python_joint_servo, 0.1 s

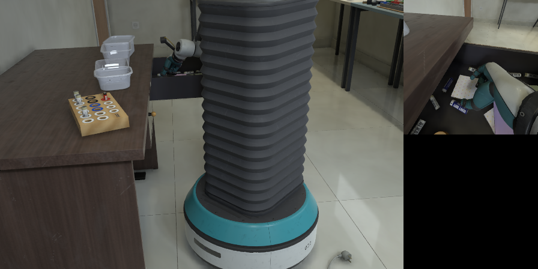R joints -52 30 64 -40 -40 -153, -88 -613 613, 40 -41 -82, -71 -70 0, 38, tips 15 10 124, 15 83 125, 6 43 74, -10 40 66, -21 39 60. Torso joints 343. Base. Camera 1106 797 1141, -65 -63 -42, -68 73 -3
arm.servo_j([-0.902, 0.521, 1.118, -0.692, -0.707, -2.679])
arm.gripper.move(0.038)
arm.move_thumb(0.015, 0.010, 0.124)
arm.move_index(0.015, 0.083, 0.125)
arm.move_middle(0.006, 0.043, 0.074)
arm.move_ring(-0.010, 0.040, 0.066)
arm.move_little(-0.021, 0.039, 0.060)
torso.move(0.343)
base.move(0.000, 0.000, 0.000)

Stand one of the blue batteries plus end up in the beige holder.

arm.servo_j([-0.879, 0.538, 1.105, -0.661, -0.701, -2.706])
arm.move_index(0.015, 0.083, 0.126)
arm.move_ring(-0.010, 0.041, 0.066)
